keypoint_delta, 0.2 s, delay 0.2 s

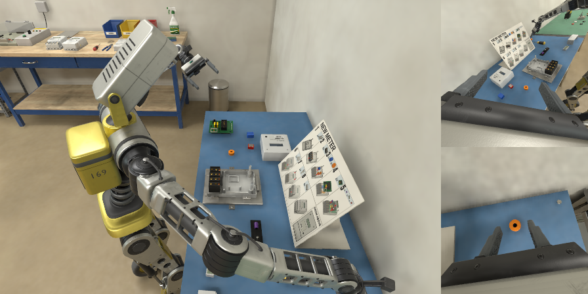R 400 798 289, 57 82 2, 3 0 -100, 54. L -68 529 1145, 65 36 -67, -75 42 -51, 110. Base. Camera 1737, 0 64 77, 100 0 0

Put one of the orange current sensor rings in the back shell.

R514534503502499498502498498 L500500500 B500500500
